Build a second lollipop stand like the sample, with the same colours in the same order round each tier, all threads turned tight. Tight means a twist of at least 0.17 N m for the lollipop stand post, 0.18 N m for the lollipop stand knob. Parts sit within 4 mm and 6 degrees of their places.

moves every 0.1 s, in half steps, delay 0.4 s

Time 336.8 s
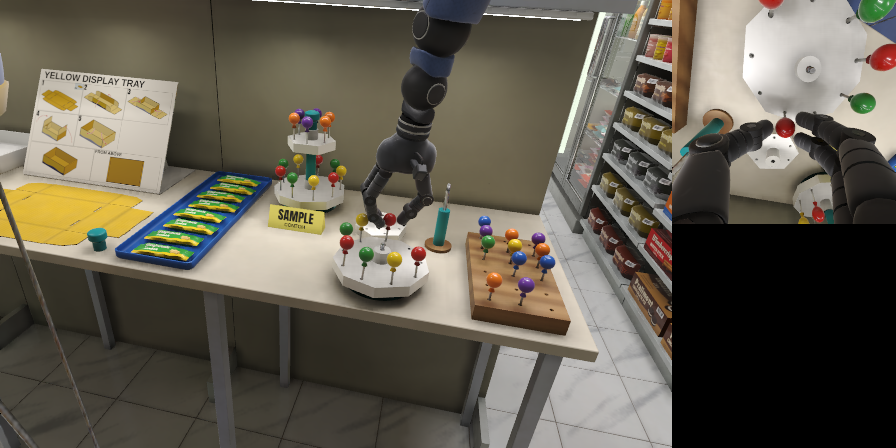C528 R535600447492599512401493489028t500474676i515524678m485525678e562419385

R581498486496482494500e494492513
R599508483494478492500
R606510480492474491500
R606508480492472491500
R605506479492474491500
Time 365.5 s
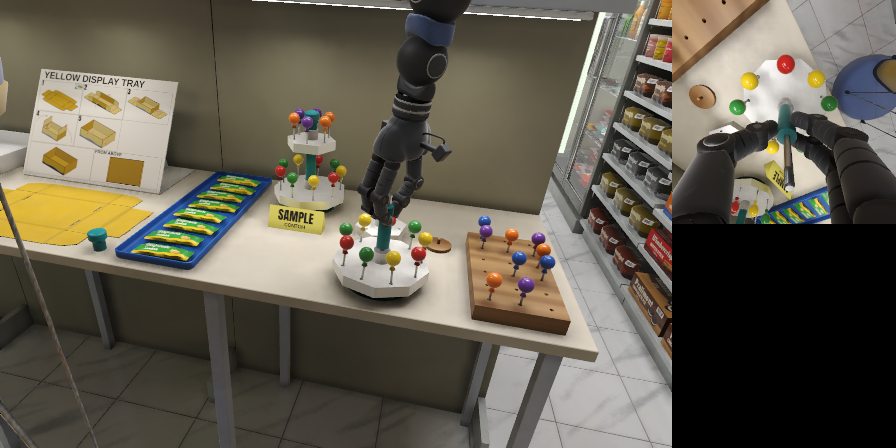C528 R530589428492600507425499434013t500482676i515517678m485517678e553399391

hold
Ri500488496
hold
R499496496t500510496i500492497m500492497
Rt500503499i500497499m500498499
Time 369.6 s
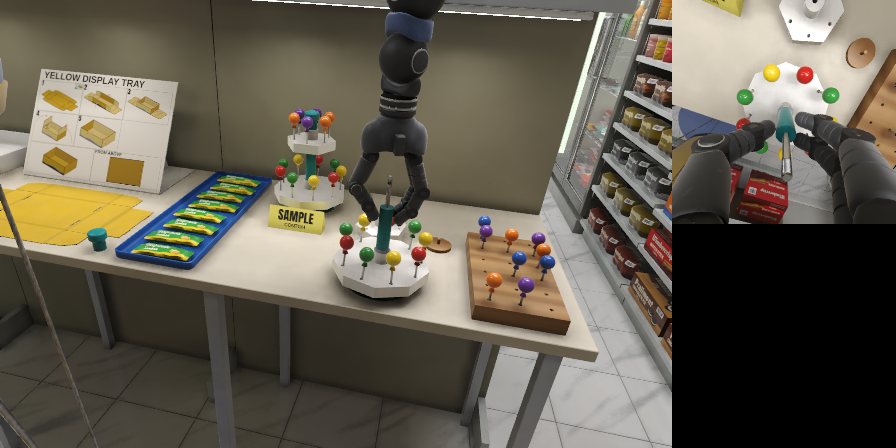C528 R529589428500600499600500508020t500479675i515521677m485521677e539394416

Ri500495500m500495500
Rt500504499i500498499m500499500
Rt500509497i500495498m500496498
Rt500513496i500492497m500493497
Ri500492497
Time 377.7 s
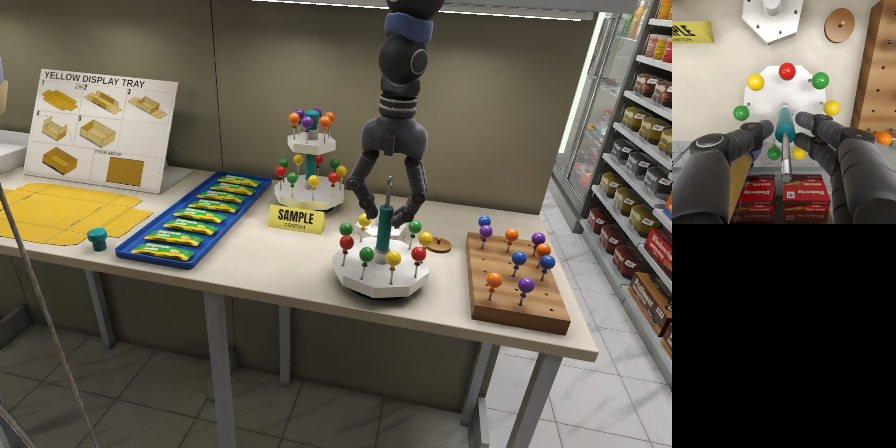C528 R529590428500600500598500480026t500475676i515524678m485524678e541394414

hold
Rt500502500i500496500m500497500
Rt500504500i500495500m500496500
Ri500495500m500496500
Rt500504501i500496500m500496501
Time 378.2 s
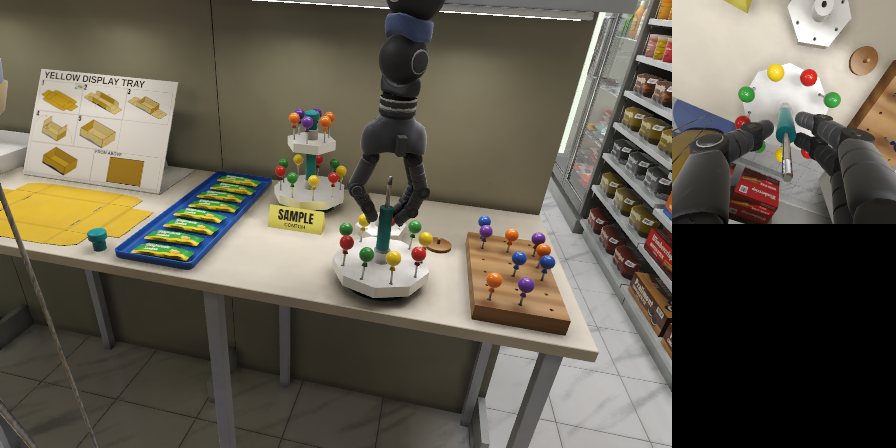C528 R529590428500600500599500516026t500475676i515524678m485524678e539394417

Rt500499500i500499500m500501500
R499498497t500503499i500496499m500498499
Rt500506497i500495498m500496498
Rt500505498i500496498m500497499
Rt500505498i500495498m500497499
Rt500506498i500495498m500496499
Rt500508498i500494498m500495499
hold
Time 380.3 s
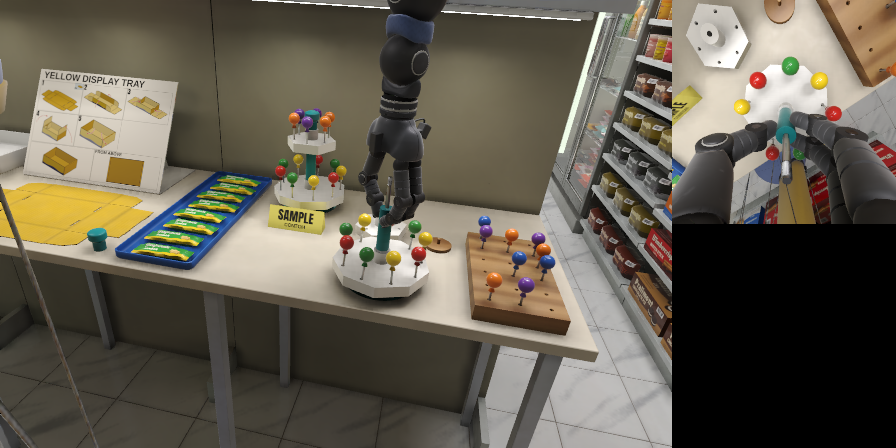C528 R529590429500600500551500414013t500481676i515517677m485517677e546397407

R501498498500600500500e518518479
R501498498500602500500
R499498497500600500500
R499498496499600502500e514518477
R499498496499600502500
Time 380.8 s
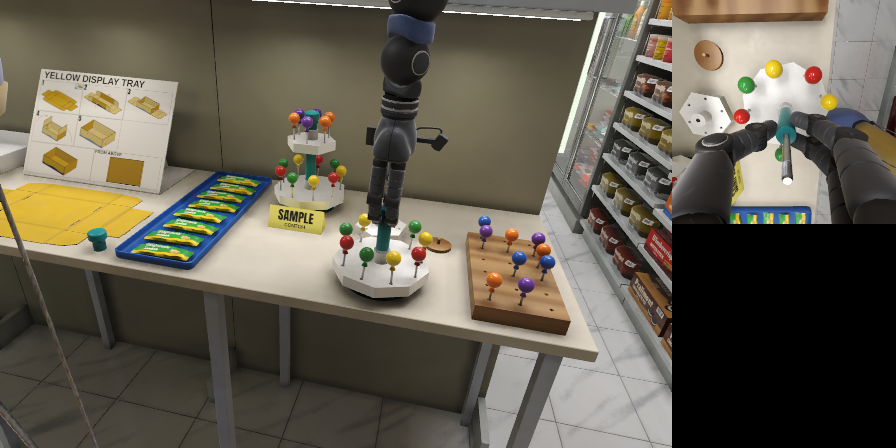C528 R529590429500600500461500408013t500481676i515517677m485517677e551400399

R499498497500602500500
R497498497500600500500
R497498497500600500500e512516483
R497498497500600500500
R497498497500600500500
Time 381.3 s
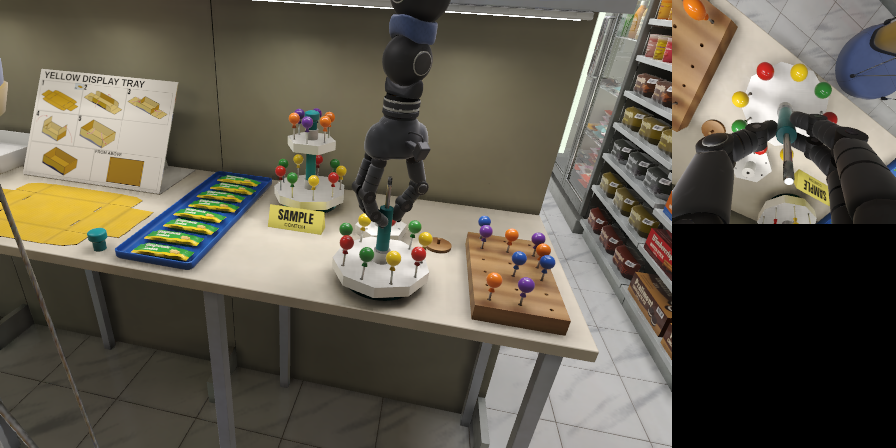C528 R530590428500600500403500476013t500481676i515517678m485517677e554403393

R497498497500598500500
R497498497499598502500
R496498499499598502500e508514488
R496498499500596500500
R496498499500596500500
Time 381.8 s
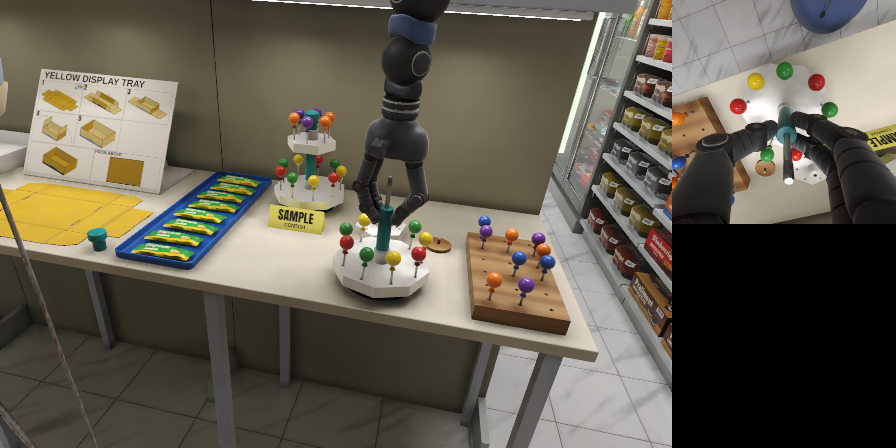C528 R530590428500600500422500563013t500481676i515517678m485517677e557406387

R496498499500596500500
R496498499500594500500
R496498499500584500500
R496498499500566500500t500507497i500495498m500495498e506508494
R498496499500536500500t500502500i500499500m500499500
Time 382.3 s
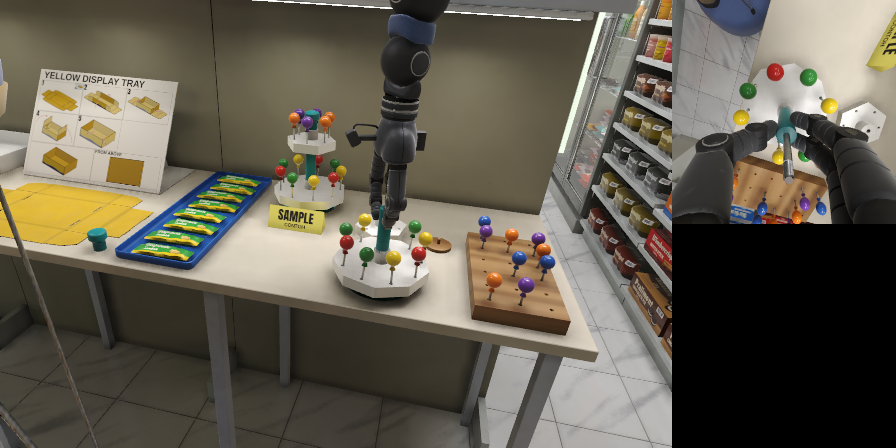C528 R529590427500600500501500600013t500481676i515517678m485517677e559408383

Rt500499500i500501500m500501500
Rt500498500i500502500m500503500
Rt500497500i500504500m500504500
hold
Rt500498500
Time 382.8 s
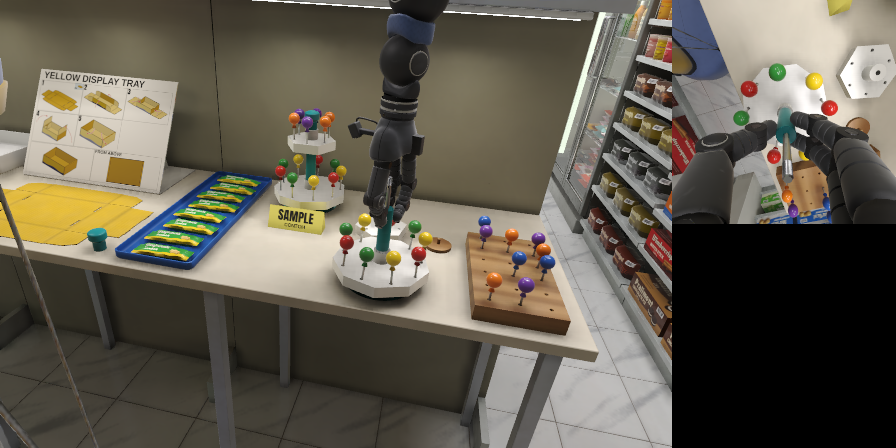C528 R529590428500600500555500584015t500480676i515517678m485517677e561410380

Ri500503500m500501500
R497496497500492500500t500499500m500502500
R497496497500466500500t500499500i500502500m500502501
R499496497503438499500t500499500
R501496498503416499500t500499500i500501500
R501496498501406498500e492492518
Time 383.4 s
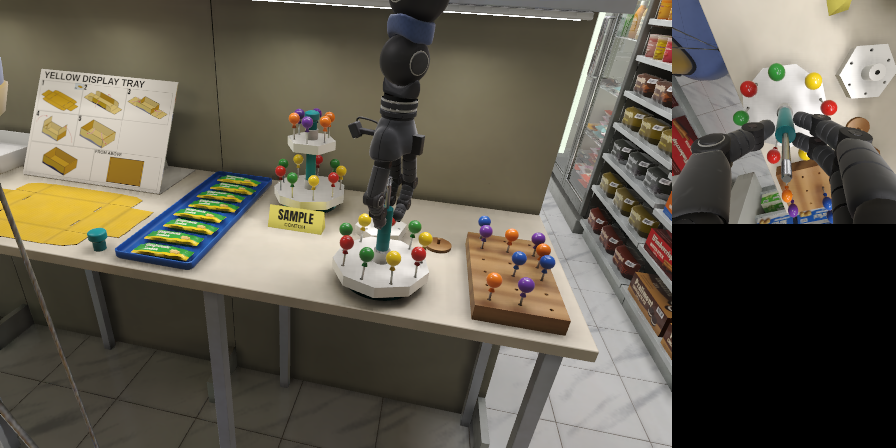C528 R529590428500600500554500584023t500476676i515522678m485522677e561410380

R501496498500404500500
R501498498500404500500
R501498498501402498500
R501498498501402498500
R501496498500404500500
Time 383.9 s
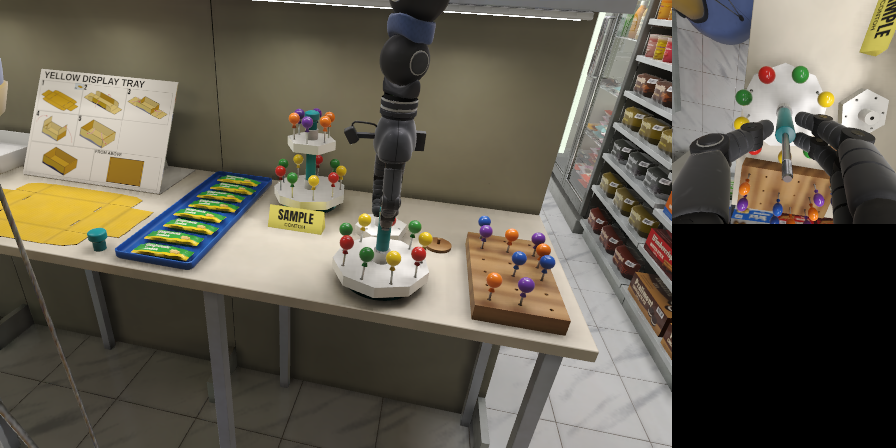C528 R529590428500600500499500600026t500475676i515524678m485524678e559408383

R500496500500404500500e493494521
R500496500501404498500
R498498499501402498500
R498498499500402500500
R497496501500404500500e490494522
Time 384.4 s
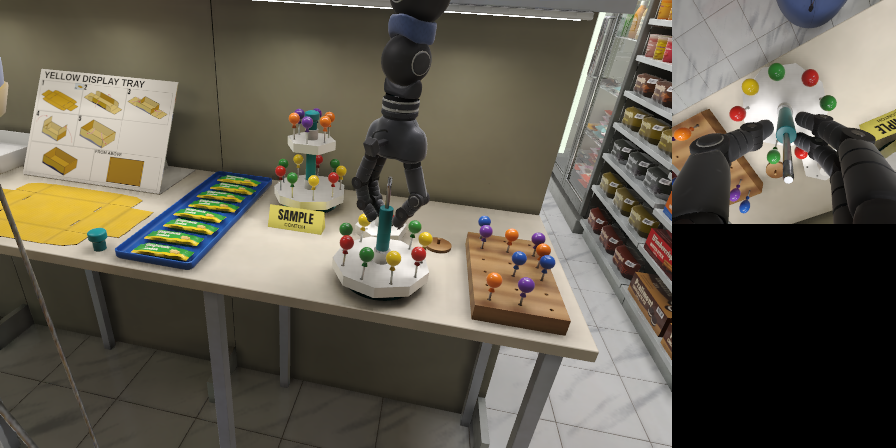C528 R530590428500600500421500562026t500475676i515524678m485524678e558406386

R498496499500404500500
R496496499503404499500
R498496499503402499500e488494523
R496498499500402500500
R496498499500400500500
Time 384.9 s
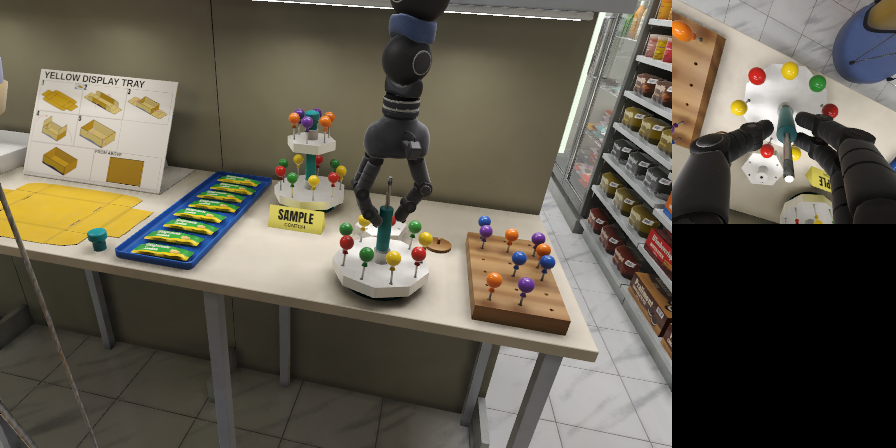C528 R530590428500600500403500477026t500475676i515524678m485524678e555403392

R496496499502400501500
R496496499503400499500e486494527
R496498499501398498500
R497498497501398498500
R497496497500400500500e484496528
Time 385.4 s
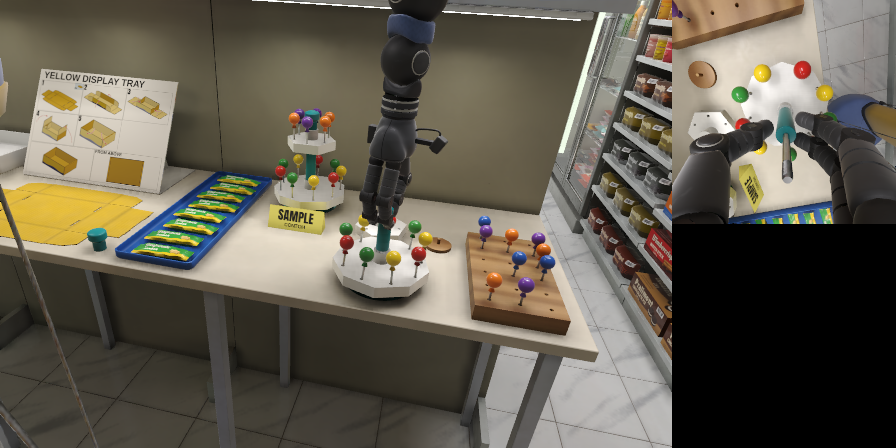C528 R530590429500600500458500409026t500475676i515524678m485524678e551400398

R498496495500398500500
R497496497500398500500
R497496497502400501500e483496530
R498498495502398501500
R498498495501400498500
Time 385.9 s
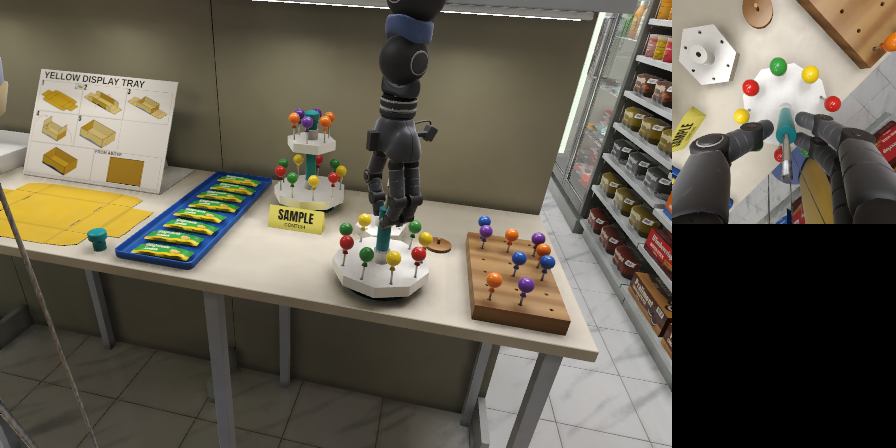C528 R529590429500600500548500412026t500475676i515524678m485524678e547397406

R499496496501412498500e484500528
R499496496500430500500
R499498496500460500500
hold
R499496497
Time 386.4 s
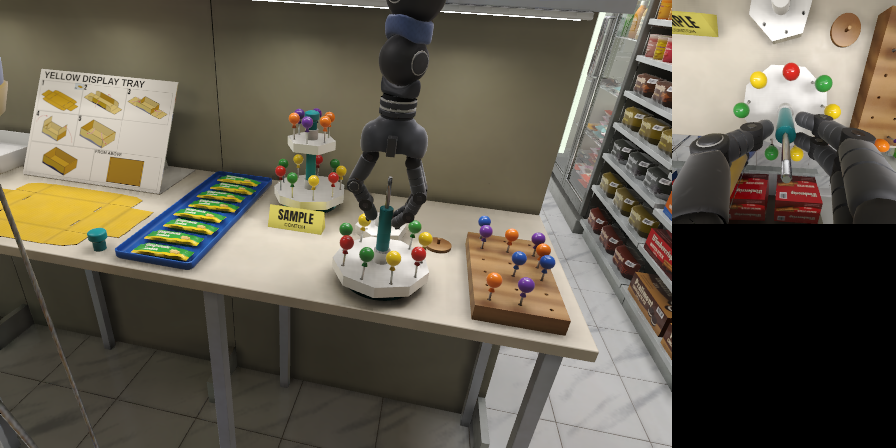C528 R529590428500600500599500487026t500475676i515524678m485524678e541395414

hold
Rt500504500i500495500m500495500
hold
Rt500504500m500495500
Ri500499500m500499500
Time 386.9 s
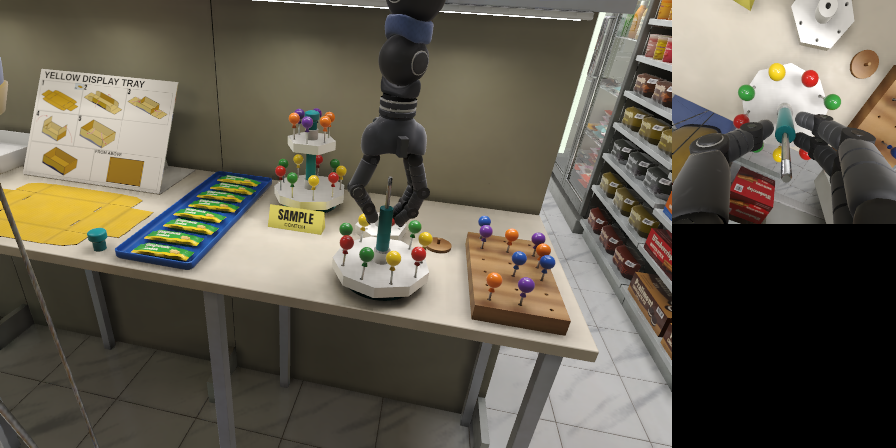C528 R529590428500600500598500520026t500475676i515524678m485524678e539394417

Rt500503499i500498499m500498499
Rt500507497i500495498m500495498
Rt500506498i500496499
Rt500505499m500496499
Rt500506498m500496499
Rt500507498i500496499m500495499
R499498497500506500500t500508497m500494498
R498498499500532500500i500495498
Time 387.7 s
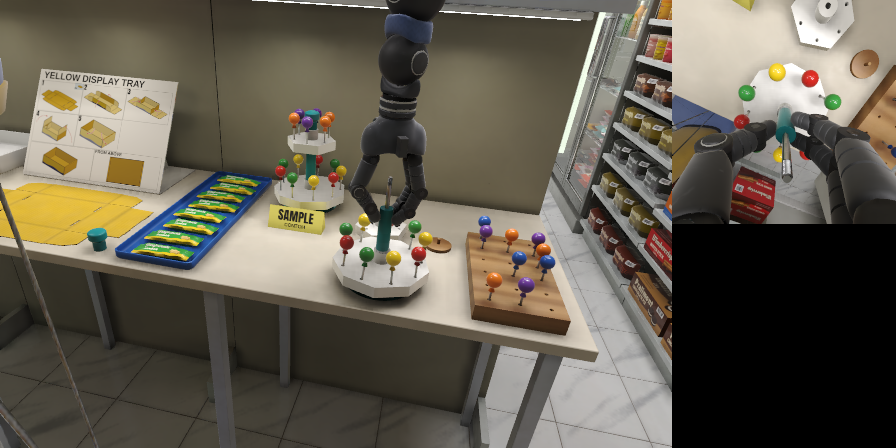C528 R529590428500600500598500520015t500480676i515518677m485518678e539394417

R498500499500560500500t500509497i500494498m500493498e519514481
R498500499502584501500
R498498499500596500500t500511496i500493498m500492497e525516471
R500498500499602502500t500512496i500492498m500492497
R500498500500602500500e523518470
R498498499500602500500
R498498499500600500500e522518472
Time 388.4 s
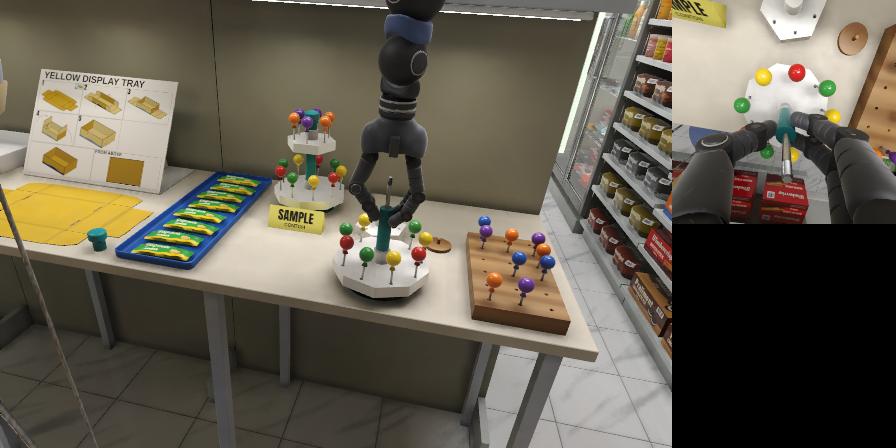C528 R529590428500600500598500481014t500480676i515517677m485517678e542395413

R500498500500602500500
R501500498500602500500e522518474
R499498497500602500500
R499498497500602500500
R499500497499602502500e519520475
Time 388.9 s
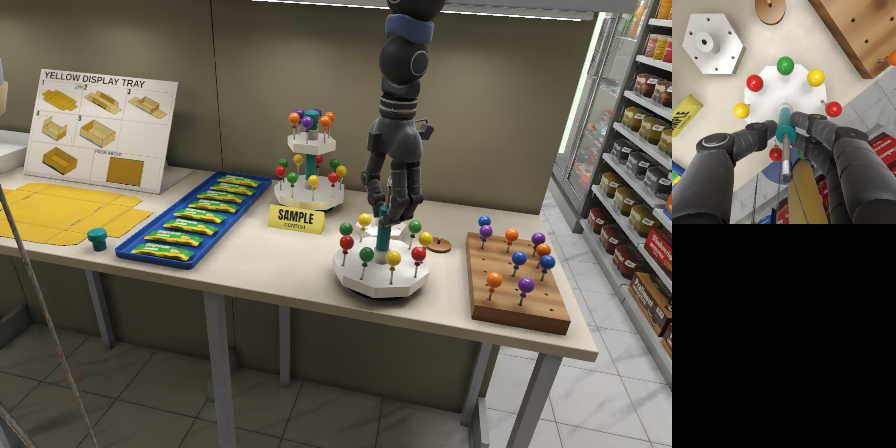C528 R529590429500600500543500410013t500481676i515517677m485517678e547398405

R499498497499598502500
R499498497500598500500
R497500497500596500500e516518478
R497498497500598500500
R497498497500598500500
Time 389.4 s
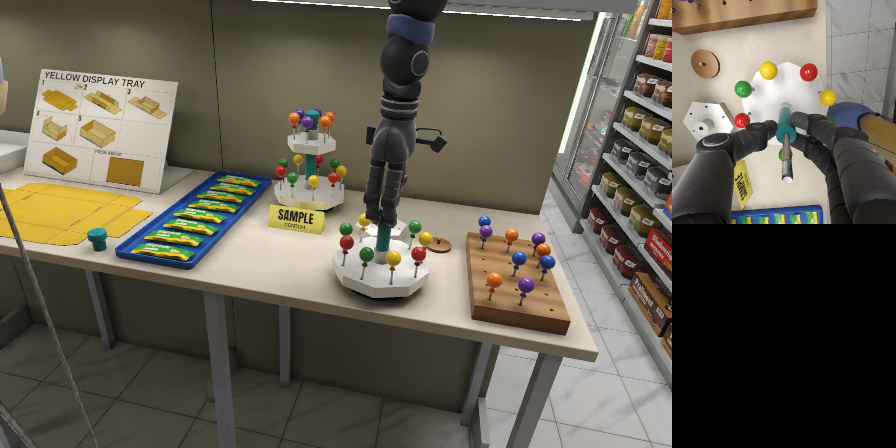C528 R530590429500600500452500412013t500481676i515517677m485517678e552401397

R497500497500596500500
R497498497500596500500e512516483
R497498497500596500500
R496500499502598501500
R496498499502598501500
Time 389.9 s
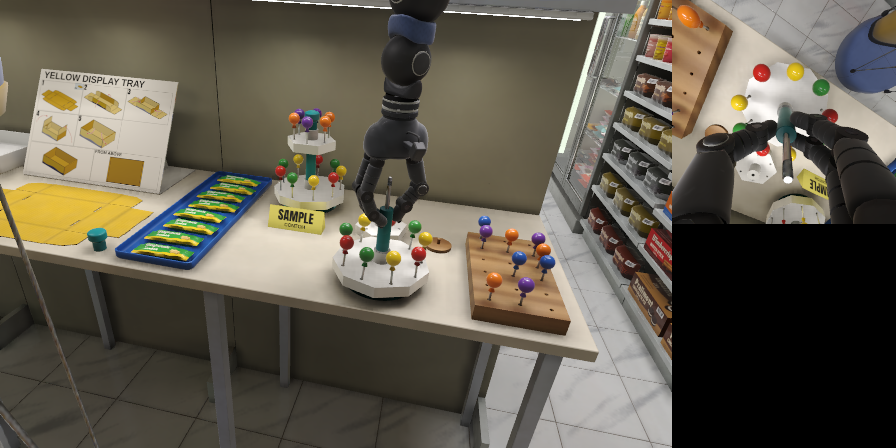C528 R530590428500600500401500483013t500481676i515517678m485517678e555404391

R496498499499598502500e512514485
R496500499499598502500
R496500499500596500500
R496498499500596500500
R496498499500596500500e508514488
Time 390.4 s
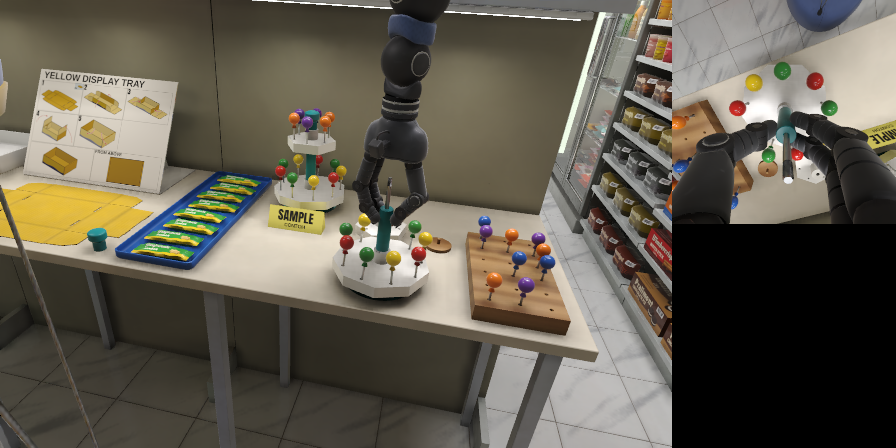C528 R530590428500600500425500566013t500481676i515517678m485517677e558406386

R496498501500596500500
R496498501500588500500
R496498501502574501500t500508497i500494498m500494499
R496498499502544501500t500503499i500498499m500498499
R498498499t500499500i500501500m500501500
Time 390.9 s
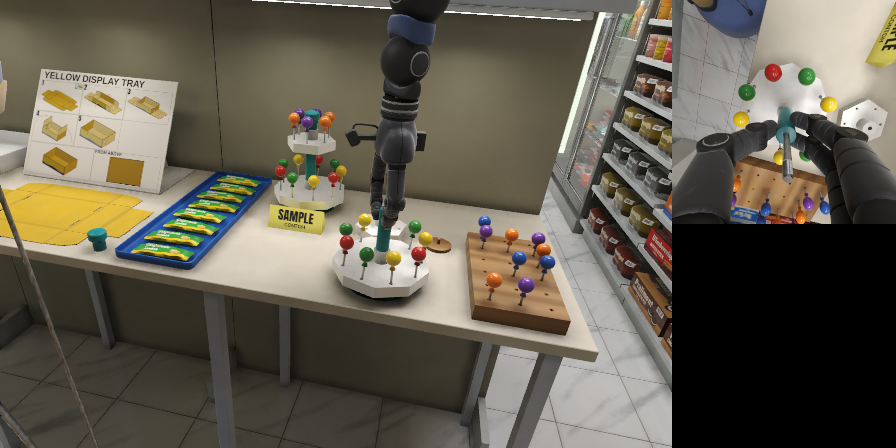C528 R529590428500600500504500600013t500481676i515517677m485517677e560409382

R498498499500502500500t500498500i500502500m500502500
Rt500497500i500503500m500503500
Rt500496500i500505500m500505500
hold
Ri500503500m500503500
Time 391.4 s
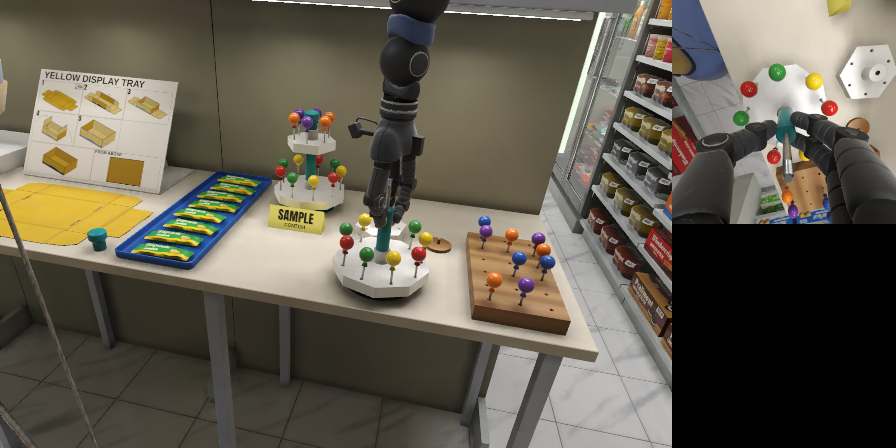C528 R529590428500600500554500584015t500480676i515517678m485517678e561411380

R499496497500494500500m500502500
R499496497500470500500i500501500
R499496497501442498500e495494513
R499496497501420498500i500501500
R499496496500408500500
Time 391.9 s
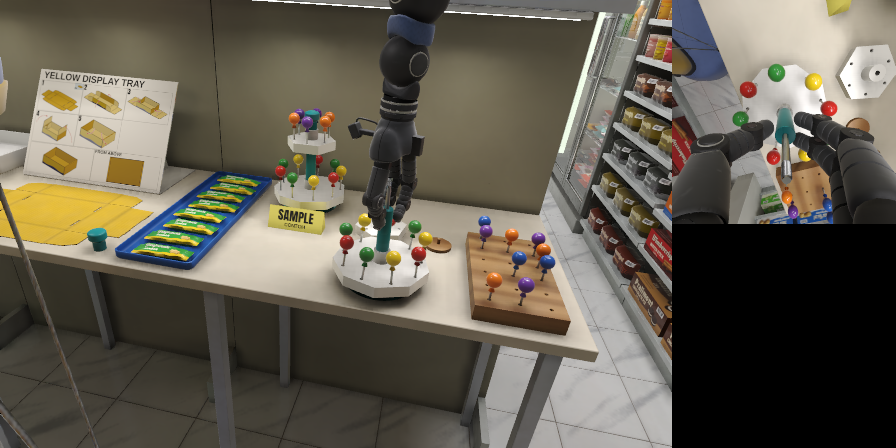C528 R529590428500600500554500584025t500475677i515522678m485522678e561411380

R501496496500404500500
R501496498501404498500
R500498500501404498500
R501498498500404500500e491494520
R501496498500402500500
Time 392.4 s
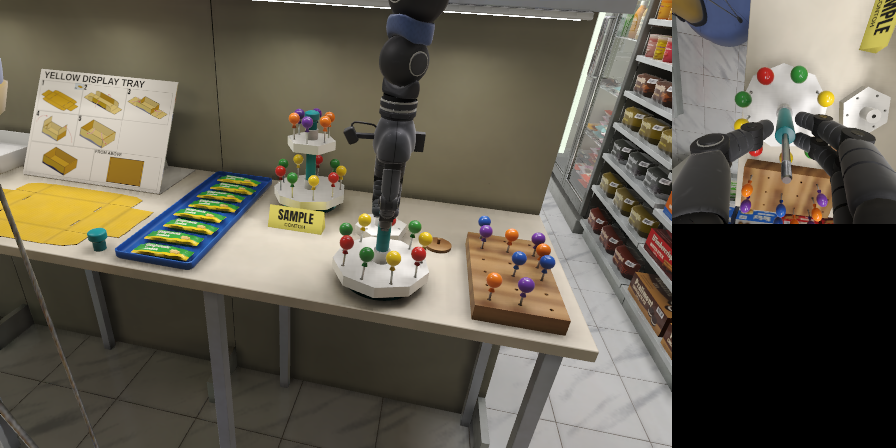C528 R529590428500600500502500600026t500475677i515524678m485523678e560409383

R498496499500402500500
R500496500503402499500
R500498500503404499500
R498498499500404500500e492496523
R498498499500402500500
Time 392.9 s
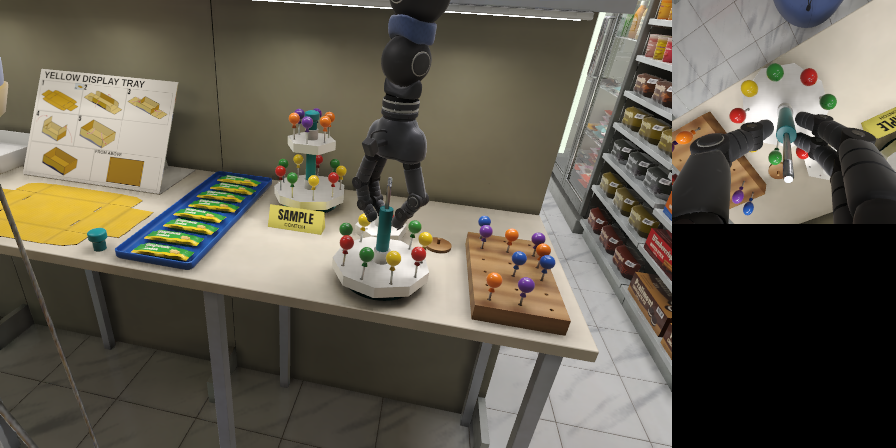C528 R530590428500600500423500564026t500475677i515524678m485523678e557406387

R497496501501402498500
R498496499501404498500
R499496497501404498500e490494524
R498496499502404501500
R496498499500402500500
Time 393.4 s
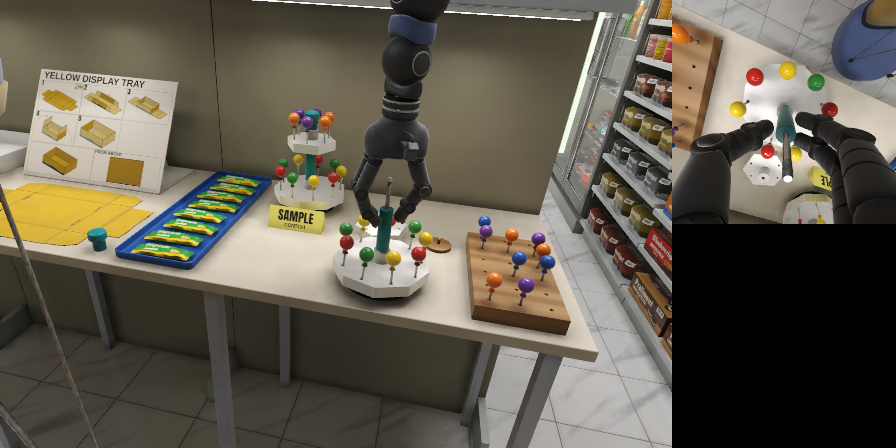C528 R530590428500600500402500479026t500475677i515524678m485524678e555403392

R496498499500400500500e486496527
R494496498502398501500
R494496498503398499500
R495498496501400498500e489496526
R497498497501398498500
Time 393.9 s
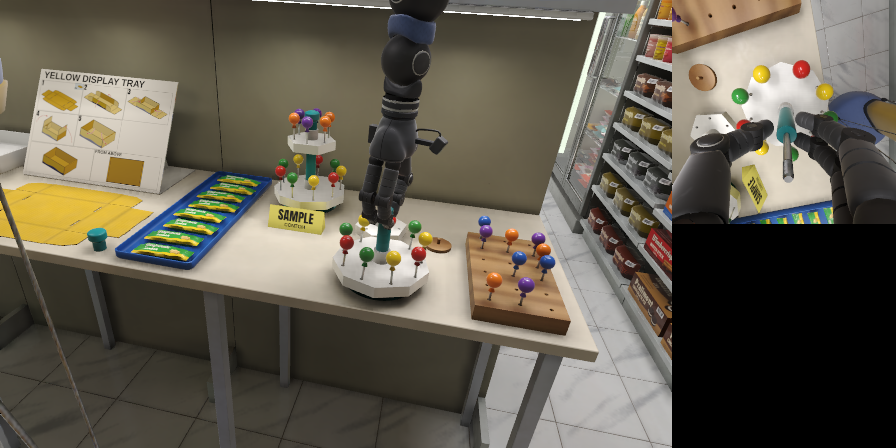C528 R530590429500600500455500411026t500475677i515524678m485524678e552401397

R499496497500398500500e483494532
R497496497500398500500
R497496497500398500500
R498498495502398501500e483498530
R500498494502400501500
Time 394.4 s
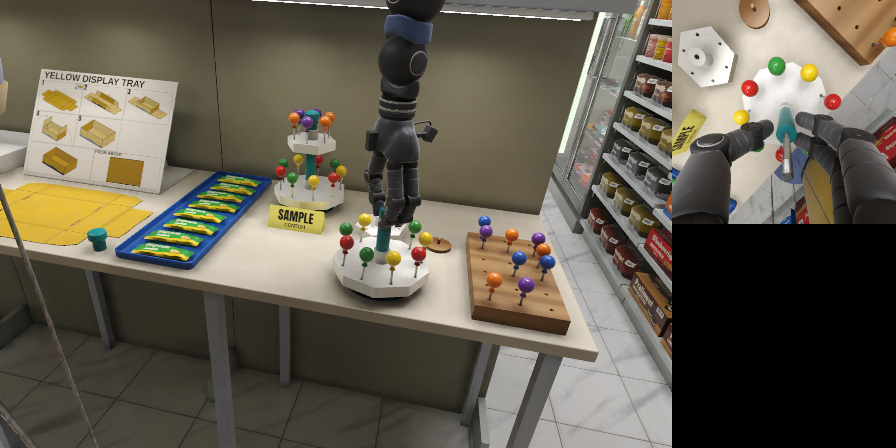C528 R529590429500600500546500411026t500475677i515524678m485524678e547398405

R498496495501410498500
R497496497501424498500
R499498497500454500500e492504516
R499498496500482500500
R499496497
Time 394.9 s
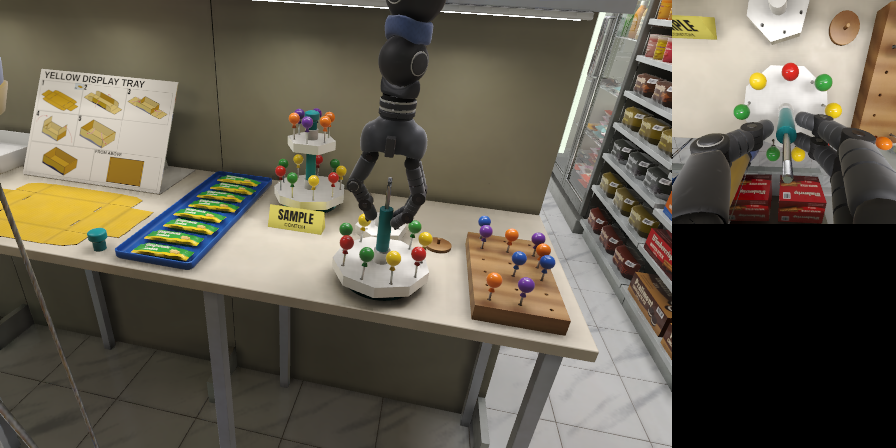C528 R529590428500600500599500484026t500475677i515524678m485524678e542395414

hold
Rt500503500i500498500m500497500
Rt500505500i500496500m500496500
Rt500505500m500496500
Rt500504500i500496500m500496500
